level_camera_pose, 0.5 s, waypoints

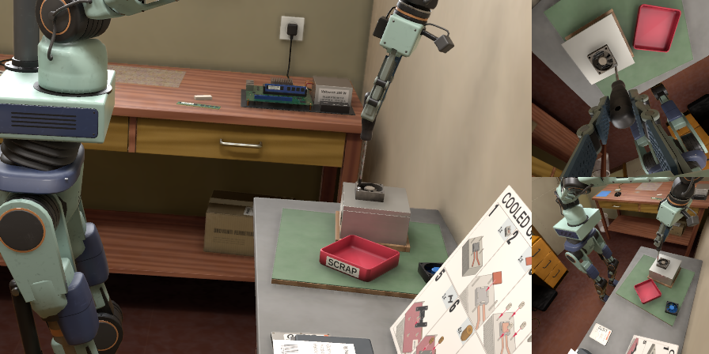R 241 425 1640, -25 97 6, -29 -1 -96, 30. Base. Camera 708, 3 34 94, 100 -8 0
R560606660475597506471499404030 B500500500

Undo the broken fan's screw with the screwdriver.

R559606659494597525402499480000
